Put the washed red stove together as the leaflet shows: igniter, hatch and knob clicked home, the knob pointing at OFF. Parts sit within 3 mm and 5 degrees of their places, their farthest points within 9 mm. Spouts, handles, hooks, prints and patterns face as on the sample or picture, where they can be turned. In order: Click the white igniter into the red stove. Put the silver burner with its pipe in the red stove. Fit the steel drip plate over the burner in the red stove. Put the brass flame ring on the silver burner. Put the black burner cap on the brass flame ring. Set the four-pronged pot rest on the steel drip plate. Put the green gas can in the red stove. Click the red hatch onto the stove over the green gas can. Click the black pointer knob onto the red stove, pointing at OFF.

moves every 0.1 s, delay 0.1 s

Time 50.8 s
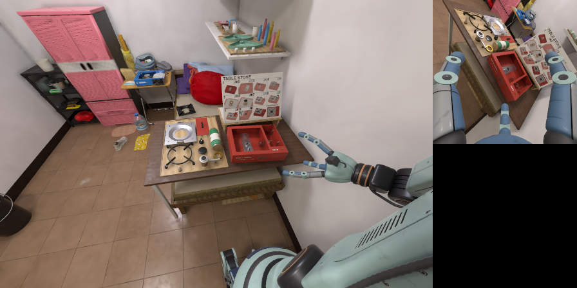C548 R573602326443545569570483569142t500418647i571541647m429541647e559507260

hold
B503502500
B510506500
B519513500
B529520500
B538525500
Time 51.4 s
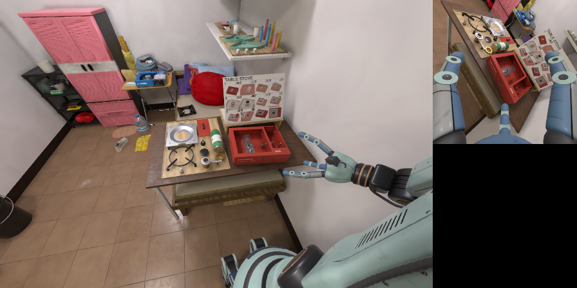C548 R572602326443545569570484569142t500418647i571541647m429541647e558508260

B545529500
B549533500
B552535499
B552535499
B551534500
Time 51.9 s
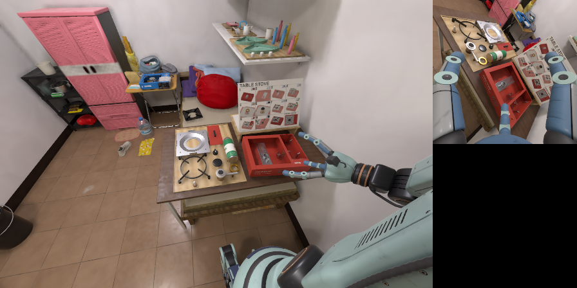C548 R573602325443545569570483569142t500418647i571541647m429541647e561507257

B548532500
B543528500
B537525500
B529519500
B520513500
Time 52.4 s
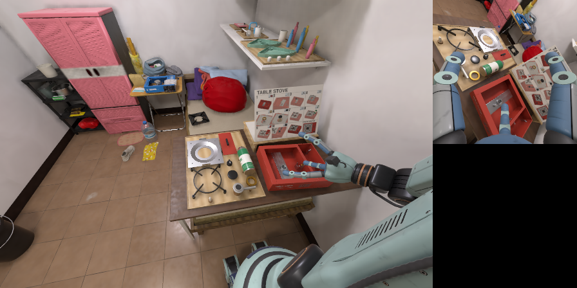C548 R573602325443545568570484569142t500418647i571541647m429541647e560507258

B510506500
hold
hold
hold
hold
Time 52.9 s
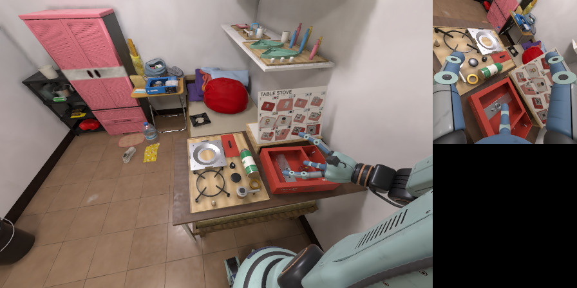C548 R572602326443545569570484569142t500418647i571541647m429541647e558507260

hold
hold
hold
R494501506498500497500t500507500i494497500m506497500
R487502513496499494500t500512500i490494500m510494500
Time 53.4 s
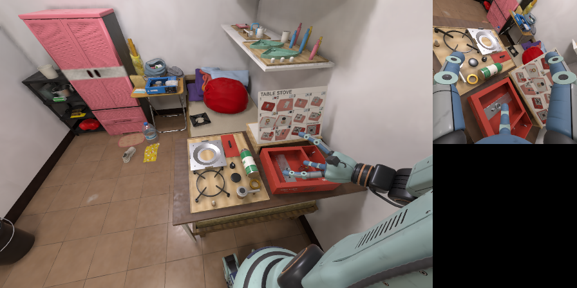C548 R572602326443546568570483569142t500419647i570541647m430541647e558507260

R477504520494498491500t500511500i490494500m510494500
R469506526492497488500t500509499i491495499m509495499
R463507528490497487500t500506500i491495500m509495500
R459508528490497487500t500505500i490495500m510495500
R455510526490496487500t500505500i490494500m510494500
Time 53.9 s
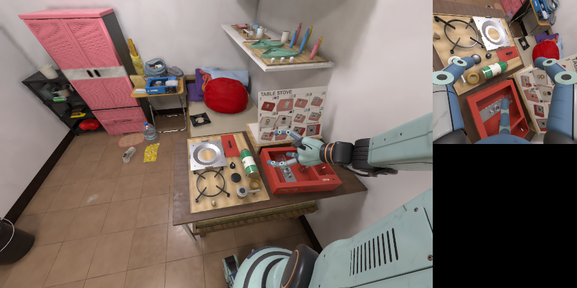C548 R555607339453568556562480576109t500435647i553531647m447531647e548506253

R453511522490496487500t500507500i490494500m510494500
R450512515490496487500t500508500i490494500m510494500
R450512508490495487500t500508500i490494500m510494500
R450513500490495488500t500508500i490494500m510494500
R451513493490495488500t500509500i490494500m510494500
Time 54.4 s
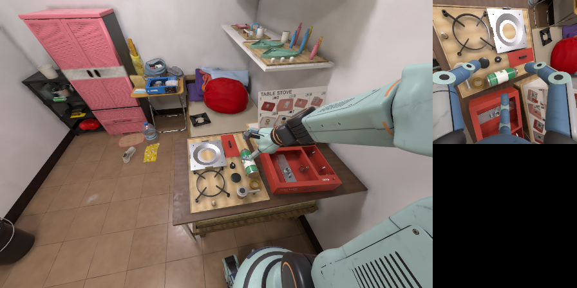C548 R533613346466585540552481583081t500446647i539523647m461523647e548506253

R453513484489495488500t500508500i489494500m511494500
R456513476489495488500t500511500i489494500m511494500
R461513470489495489500t500512500i489494500m511494500
R465513466489495489500t500512500i490494500m510494500
R468513462488495489500t500513500i495497500m505497500
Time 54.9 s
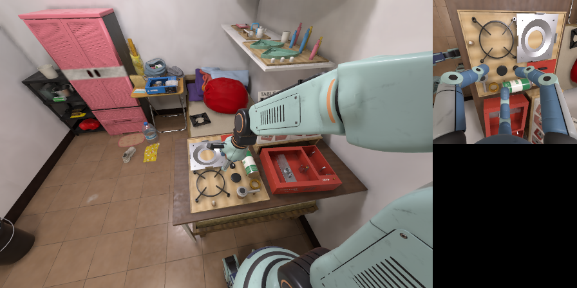C548 R508621332486597518539489592042t500464647i522513647m478513647e545507259

R471513462488495490500t500513500i496498500m504498500
R475513463489496491500t500504500i497498499m503498499
R480513466490497493500t500512495i483490491m517490491
R487513476494498496500t500505500i500499500m500499500
R493512487497499499500t500512496i488493494m512493494
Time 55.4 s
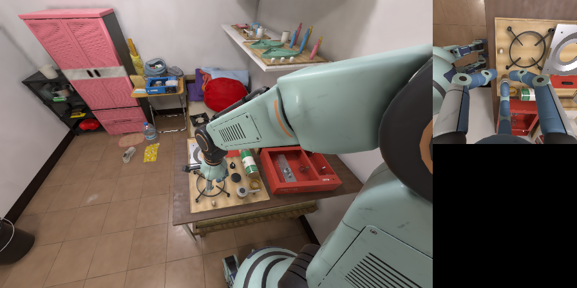C548 R497627314500600502532499595015t500479645i511506643m489506643e540508263

R498507495t500499502i508505504m492505504
Ri507504503
hold
Rt500498501
R500501500
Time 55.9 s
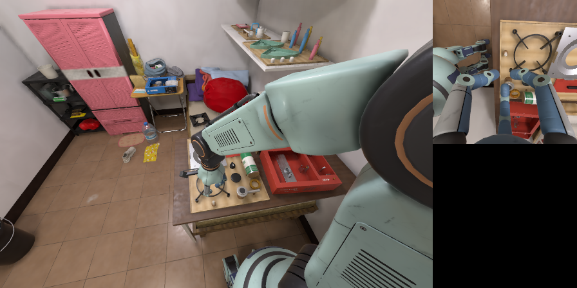C548 R496630312500600500531500595025t500480647i518510647m482510647e538509265

R500505499e500505501
R500512499e500512500
R501519498499500499500e501521500
R501523498e502525500
R500524500e501525500
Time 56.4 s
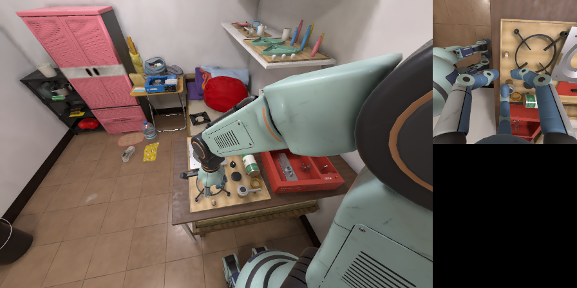C548 R496631311501600499531501595026t500479647i518510647m482511647e538510265

R499523502e501523500
R499521502e502522499
R500519501e502522498
R500520500e502521499
R500520500e501520499
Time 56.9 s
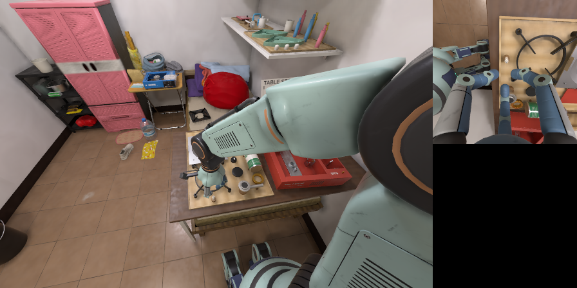C548 R496631311500600499531501595026t500479647i518510647m482511647e539510265

R500520501e501520500
R500521501e501520500
R500521500e501520500
R500519500501500500500e502519499
R500514500e504518497
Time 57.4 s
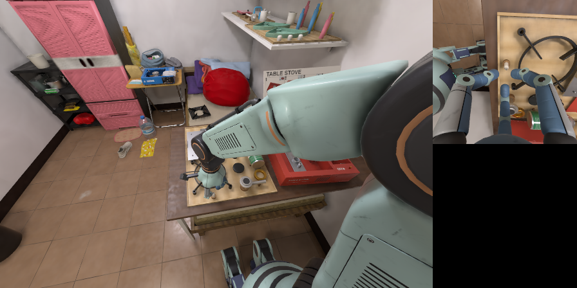C548 R496631310500600500531500595026t500479647i518510647m482511647e539510264

R500507500e503511497
hold
hold
hold
hold
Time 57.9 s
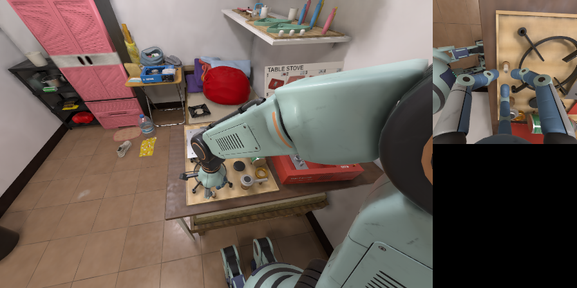C548 R496629310500600500531500595026t500479647i518510647m482511647e540510263

R501506501t500502500i498499500m502499500
R502511502500499501500t500503499i496498498m504497498
R502513503t500501500i499500500m501499500
R502513502t500504499i495497498m505497498
R502515501t500499500i501501500m499501500
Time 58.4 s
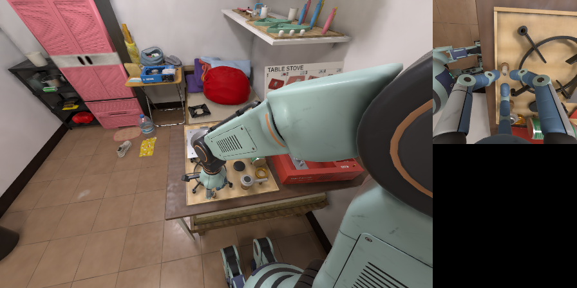C548 R497634311500600500530500595020t500482646i515509646m485509646e538511266

R501517501t500500501i501500501m499501501
R500517500m498501501
R500515500
R500509500
Rt500500499
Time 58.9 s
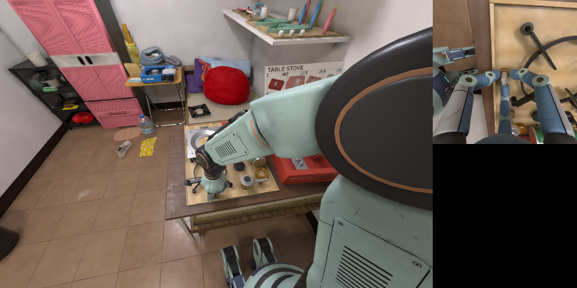C548 R497642311500600500530500595021t500482647i516509647m484509646e535514270

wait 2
Rt500505500i495498500m504498500
Rt500504500
Rt500504500i495497500m504498500
Rt500504500i495497499m504497500
Rt500504500i495497499m504497500
